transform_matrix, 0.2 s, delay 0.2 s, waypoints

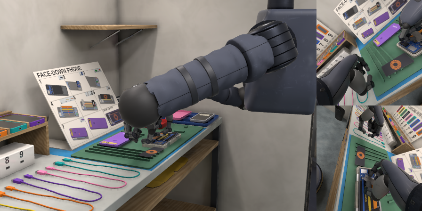R 433 -150 887, 0 -1 -100, 58 81 -1, 7, tips 17 31 107, 18 61 108, 6 45 65, -10 42 57, -21 41 52. L 447 47 913, 4 -1 -100, -98 22 -4, 4, tips 17 -33 106, 18 -61 108, 7 -43 74, -10 -40 66, -22 -39 59. Base. Camera 54 1215 1291, 27 -94 -20, -96 -27 0
right matrix: -0.812 0.583 -0.003 0.433 0.583 0.812 -0.012 -0.150 -0.005 -0.011 -1.000 0.887; gripper: 0.007; thumb: 0.017 0.031 0.107; index: 0.018 0.061 0.108; middle: 0.006 0.045 0.065; ring: -0.010 0.042 0.057; little: -0.021 0.041 0.052
left matrix: -0.217 -0.976 0.036 0.447 -0.976 0.216 -0.012 0.047 0.004 -0.038 -0.999 0.913; gripper: 0.004; thumb: 0.017 -0.033 0.106; index: 0.018 -0.061 0.108; middle: 0.007 -0.043 0.074; ring: -0.010 -0.040 0.066; little: -0.022 -0.039 0.059
base: 0.000 0.000 0.000

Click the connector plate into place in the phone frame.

right matrix: -0.953 0.303 -0.001 0.432 0.303 0.953 -0.006 -0.141 0.000 -0.006 -1.000 0.886; gripper: 0.003; thumb: 0.017 0.033 0.105; index: 0.018 0.056 0.106; middle: 0.006 0.044 0.063
left matrix: -0.217 -0.976 0.036 0.447 -0.976 0.217 -0.012 0.046 0.004 -0.038 -0.999 0.913; index: 0.018 -0.060 0.108; ring: -0.010 -0.040 0.065; little: -0.021 -0.039 0.059
base: 0.000 0.000 0.001
